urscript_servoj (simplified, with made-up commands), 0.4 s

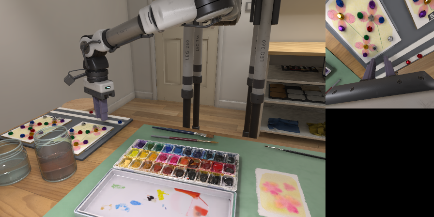R joints -3 95 107 107 92 71 105, 561 -359 45, 3 -2 -100, -48 -88 0, 23. Torso joints 627. Base. Camera 1180 48 350, -88 -28 -37, -29 96 -3
servoj([-0.0518, 1.6644, 1.8757, 1.8728, 1.6007, 1.2437, 1.8271])
rq_move(201)
set_torso([0.627])
set_base([0.000, 0.000, 0.0000])

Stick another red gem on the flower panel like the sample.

servoj([0.1317, 1.6577, 1.8905, 1.9148, 1.7069, 1.2426, 1.5716])
